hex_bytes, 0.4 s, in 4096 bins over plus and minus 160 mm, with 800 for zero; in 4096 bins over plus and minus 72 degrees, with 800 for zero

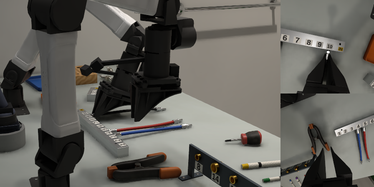R -3 358 984, -2 100 -1, -30 0 95, 21. L -119 456 1263, -35 93 -12, -47 -6 88, 10. Camera 1278, 1 30 95, 100 -2 0

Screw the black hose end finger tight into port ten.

800801800800800800B847F5836814BE681B981FF5
